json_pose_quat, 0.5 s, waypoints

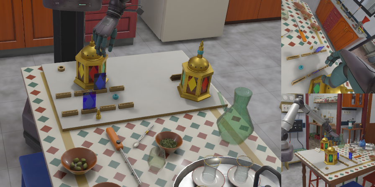R 605 212 202, 3 -2 -100, 83 -56 3, 36, tips 15 22 124, 24 73 125, 6 73 125, -10 40 66, -21 39 60. Camera 2153 218 1039, -83 8 -55, 4 100 8
{"arm": {"position": [0.605, 0.212, 0.202], "rotation": [0.015, 0.883, 0.469, 0.008], "gripper": 0.036, "thumb": [0.015, 0.022, 0.124], "index": [0.024, 0.073, 0.125], "middle": [0.006, 0.073, 0.125], "ring": [-0.010, 0.040, 0.066], "little": [-0.021, 0.039, 0.060]}}

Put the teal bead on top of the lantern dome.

{"arm": {"position": [0.661, 0.257, 0.077], "rotation": [0.001, 0.868, 0.496, -0.001]}}
